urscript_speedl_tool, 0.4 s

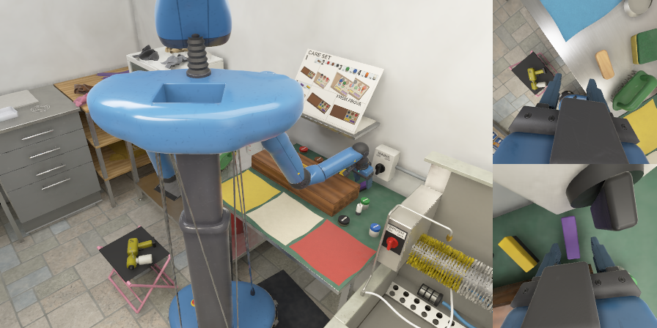R 569 1036 1389, 28 94 20, 57 0 -82, 60. L -328 942 1634, 2 94 35, 100 0 -5, 50. Base. Camera 1949, 0 56 83, 100 0 0

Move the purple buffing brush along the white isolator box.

speedl(in_tool([0.004, -0.016, 0.071, -0.01, 0.00, 0.03]), a=5) # right
rq_move(91) # right
speedl(in_tool([0.000, 0.000, 0.000, 0.00, 0.00, 0.00]), a=5) # left
rq_move(118) # left
set_base([0.000, 0.000, 0.000])
